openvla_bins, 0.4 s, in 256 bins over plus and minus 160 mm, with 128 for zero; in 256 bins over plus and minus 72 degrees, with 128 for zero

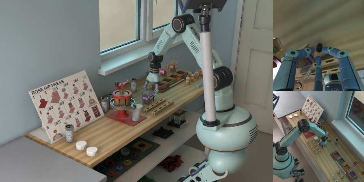R 106 20 2495, -7 95 30, 100 9 -4, 23, tips 0 -21 145, 17 9 145, -16 10 145. Base. Camera 1041, 1 -92 -39

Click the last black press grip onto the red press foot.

128 143 135 128 128 128 51 128 122 131 136 133 133 119 133 133 128 128 128
